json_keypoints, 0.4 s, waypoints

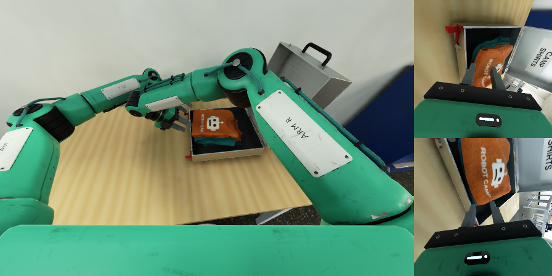R 567 98 138, 14 -70 -70, 1 -70 71, 34. L 706 105 136, -4 -71 -70, 2 -71 71, 36. Base. Head 0 50. Camera 133 3 584, 64 0 -77, 0 -100 0
{"right": {"points": [550.7, 182.4, 222.0, 567.3, 117.2, 119.0, 567.7, 78.9, 157.7]}, "left": {"points": [711.4, 189.5, 220.1, 706.6, 84.7, 155.5, 705.7, 124.4, 115.7]}, "base": [0.0, 0.0, 0.000], "head": [0.002, 0.874]}

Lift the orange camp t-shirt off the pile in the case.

{"right": {"points": [562.8, 150.6, 174.8, 575.9, 85.5, 71.1, 576.4, 47.0, 109.7]}, "left": {"points": [720.7, 156.9, 176.7, 715.9, 52.1, 112.0, 715.0, 91.8, 72.2]}, "base": [0.1, 0.0, 0.000]}
